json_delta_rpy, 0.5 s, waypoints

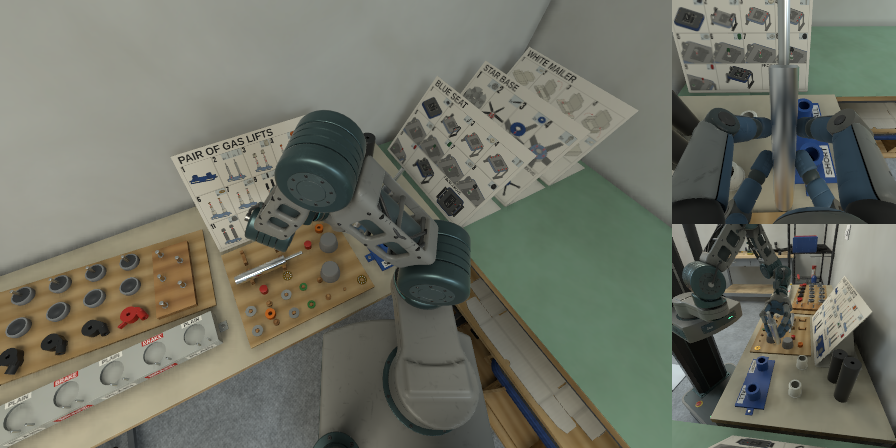R 462 81 170, 38 -77 -52, -80 1 -60, 37, tips 0 -28 156, 28 0 157, 0 28 157, -28 0 157. Base. Head 1 57. Camera 10 164 788, 55 1 -84, 2 -100 0

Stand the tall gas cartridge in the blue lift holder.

{"arm": {"position": {"x": 24.5, "y": -169.1, "z": -1.4}, "rotation": {"roll": -27.6, "pitch": -13.1, "yaw": 2.6}, "grip": 0.14, "thumb": {"thumb_x": 0.0, "thumb_y": 20.0, "thumb_z": -9.0}, "index": {"index_x": -34.7, "index_y": 0.0, "index_z": -20.2}, "middle": {"middle_x": 0.0, "middle_y": -34.9, "middle_z": -20.4}, "ring": {"ring_x": 34.7, "ring_y": 0.0, "ring_z": -20.1}}, "base": {"forward": 0.2, "left": 0.0, "turn_left": 0.0}, "head": {"pan": -0.1, "tilt": 0.0}}
